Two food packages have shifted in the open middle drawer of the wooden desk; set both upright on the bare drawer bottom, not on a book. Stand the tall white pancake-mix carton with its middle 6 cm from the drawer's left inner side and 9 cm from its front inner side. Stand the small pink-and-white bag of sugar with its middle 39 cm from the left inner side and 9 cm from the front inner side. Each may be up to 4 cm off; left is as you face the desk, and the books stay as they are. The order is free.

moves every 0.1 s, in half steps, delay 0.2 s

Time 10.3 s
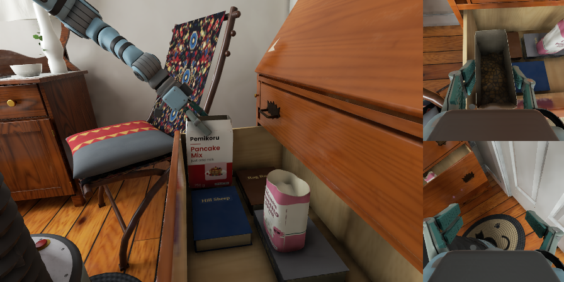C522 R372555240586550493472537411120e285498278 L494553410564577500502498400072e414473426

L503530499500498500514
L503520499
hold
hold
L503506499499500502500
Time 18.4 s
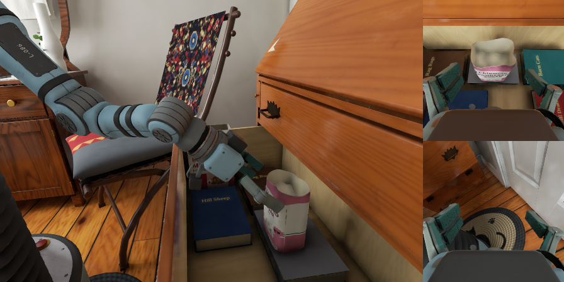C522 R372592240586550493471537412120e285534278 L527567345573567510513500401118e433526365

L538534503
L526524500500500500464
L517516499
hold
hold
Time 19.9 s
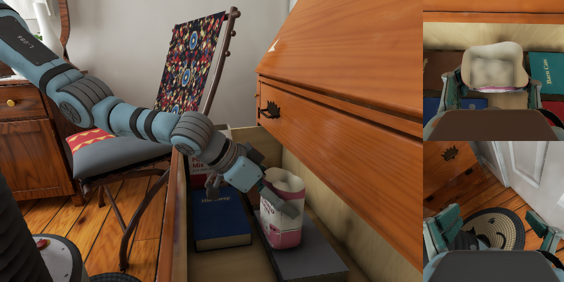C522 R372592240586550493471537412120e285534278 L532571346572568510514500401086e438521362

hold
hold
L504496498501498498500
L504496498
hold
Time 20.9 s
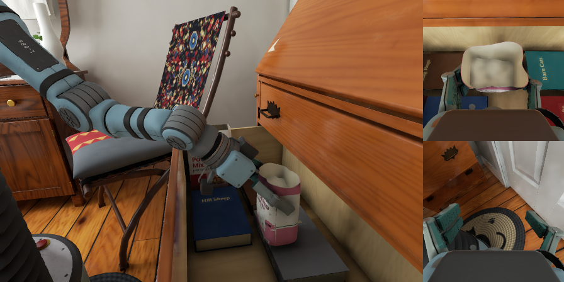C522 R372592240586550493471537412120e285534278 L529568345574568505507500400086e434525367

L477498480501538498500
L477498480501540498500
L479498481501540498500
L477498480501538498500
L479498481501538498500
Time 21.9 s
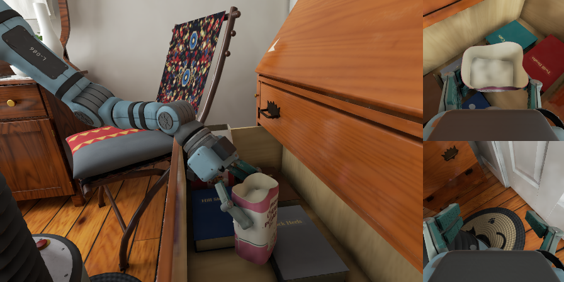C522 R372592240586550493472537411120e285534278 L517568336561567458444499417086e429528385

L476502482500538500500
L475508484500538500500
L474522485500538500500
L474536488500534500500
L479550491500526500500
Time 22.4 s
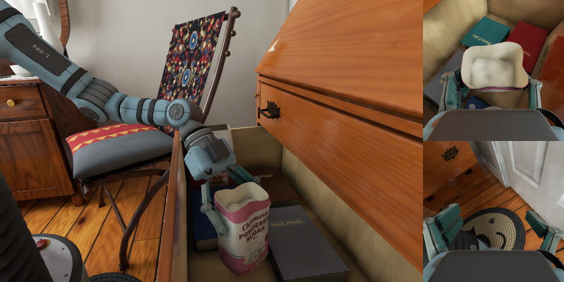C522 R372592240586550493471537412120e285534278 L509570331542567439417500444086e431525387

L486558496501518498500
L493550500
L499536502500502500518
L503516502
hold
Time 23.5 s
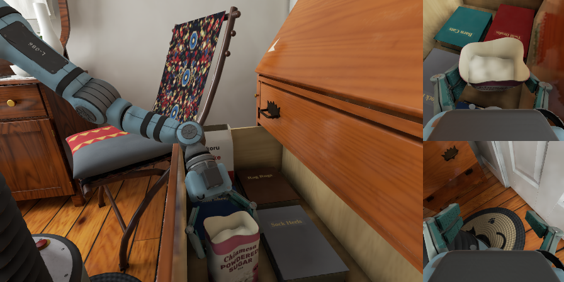C522 R372592240586550493472537412120e285534278 L504583329530567432408500460104e434525380

L504440501
L501428503500500500505
L498416513
L494416524
L488416537
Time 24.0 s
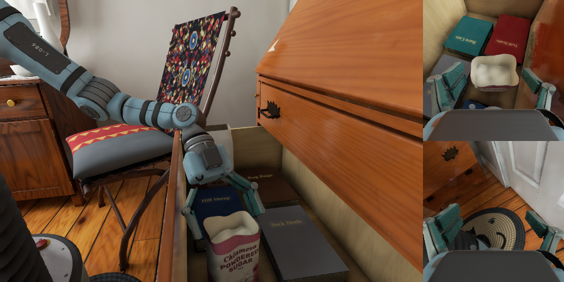C522 R372592240587550493472537412120e285534278 L504570330531568433409501459110e432524388

L482420543
L484432540
L488448530
L496474514
L501494503
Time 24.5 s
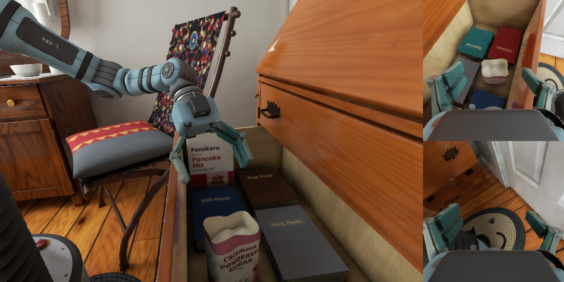C522 R372592240587550493472537411120e285534278 L500548340531568433409501459110e432513408

hold
hold
hold
L507502497
L507500497
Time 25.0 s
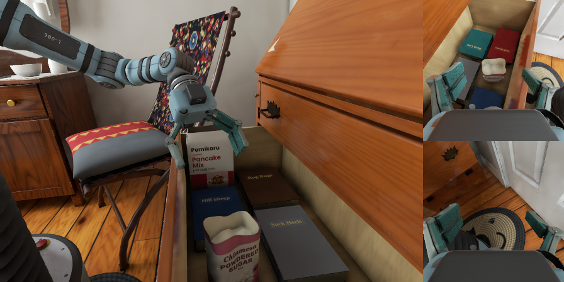C522 R372592240587550493472537412120e285534278 L499545342530567432409500460110e433509412

hold
hold
hold
hold
hold
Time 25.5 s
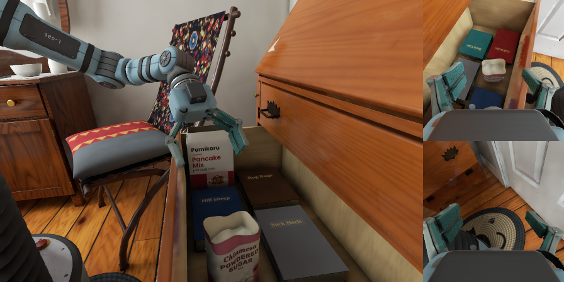C522 R372592240587550493472537412120e285534278 L499544342530567432409500460110e433509412

hold
hold
hold
hold
hold
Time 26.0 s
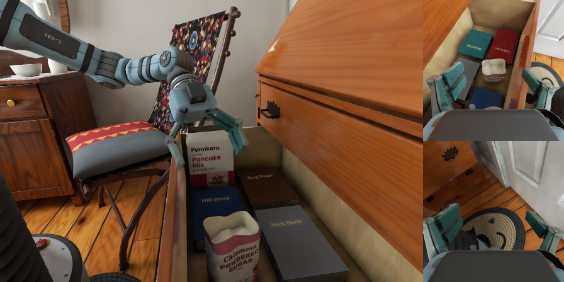C522 R372592240587550493472537412120e285534278 L499544342530567432409500460110e433509412

done
